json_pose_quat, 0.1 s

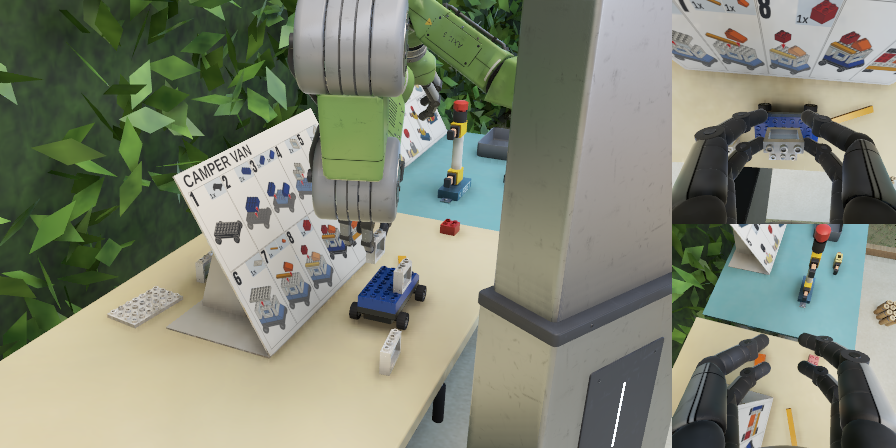R 500 -234 260, 40 -40 -82, -71 -71 0, 32, tips 18 -24 147, 18 24 147, -18 24 147, -18 -24 146. L 291 29 133, 6 5 -100, 53 -85 -1, 36, tips 18 26 146, 18 -26 146, -18 -29 147, -18 29 147. Base. Camera -573 688 629, 75 -52 -40, -57 -82 0
{"right": {"position": [0.500, -0.234, 0.260], "rotation": [0.115, 0.881, -0.366, 0.277], "gripper": 0.032, "thumb": [0.018, -0.024, 0.147], "index": [0.018, 0.024, 0.147], "middle": [-0.018, 0.024, 0.147], "ring": [-0.018, -0.024, 0.146]}, "left": {"position": [0.291, 0.029, 0.133], "rotation": [0.014, -0.960, -0.277, -0.034], "gripper": 0.036, "thumb": [0.018, 0.026, 0.146], "index": [0.018, -0.026, 0.146], "middle": [-0.018, -0.029, 0.147], "ring": [-0.018, 0.029, 0.147]}, "base": [0.000, 0.000, 0.000]}

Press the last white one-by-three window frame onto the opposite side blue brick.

{"right": {"middle": [-0.018, 0.024, 0.146]}, "left": {"position": [0.291, 0.029, 0.112], "rotation": [0.014, -0.960, -0.277, -0.035], "gripper": 0.037, "middle": [-0.018, -0.002, 0.138], "ring": [-0.018, 0.002, 0.138]}}
